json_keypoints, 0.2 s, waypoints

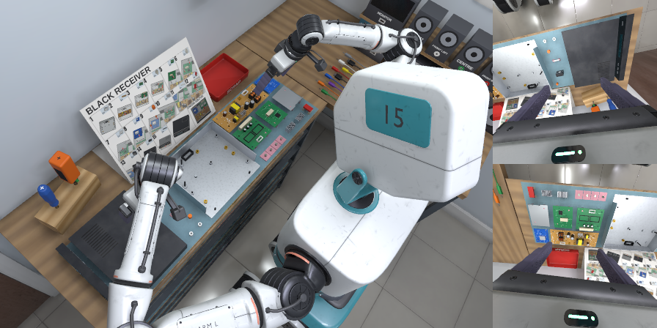R 477 -267 253, 27 0 -96, 3 100 0, 114. L 443 272 247, 26 0 -97, 1 100 0, 128. Base. Camera 108 455 1109, 23 -44 -87, -75 -65 14
{"right": {"points": [445.3, -266.6, 369.1, 475.2, -333.8, 253.2, 479.3, -200.4, 253.7]}, "left": {"points": [411.9, 271.7, 362.9, 443.8, 345.6, 247.2, 442.0, 197.6, 246.8]}, "base": [0.0, 0.0, 0.000]}

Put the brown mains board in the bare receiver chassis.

{"right": {"points": [481.5, -257.8, 330.6, 504.3, -310.4, 213.0, 505.6, -205.8, 212.9]}, "left": {"points": [415.8, 296.3, 315.3, 448.1, 366.3, 197.3, 423.6, 220.4, 196.8]}, "base": [-0.1, 0.0, 0.000]}
